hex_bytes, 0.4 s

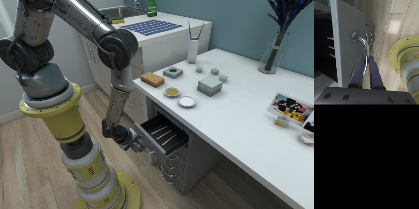R -89 624 458, 36 89 28, -70 46 -55, 12. Camera 653, -2 62 78, 100 3 0

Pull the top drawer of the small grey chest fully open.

802CA85CF3DB8167EDFFE
